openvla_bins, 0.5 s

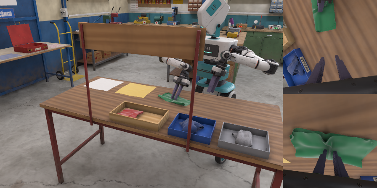R 255 31 1734, -41 91 -2, 67 28 -68, 22. L 482 -24 1547, -32 92 25, 69 4 72, 37. Base. Camera 1523, 0 -92 -39

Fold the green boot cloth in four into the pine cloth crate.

129 128 128 127 128 128 12 128 128 128 128 128 128 73 128 128 128
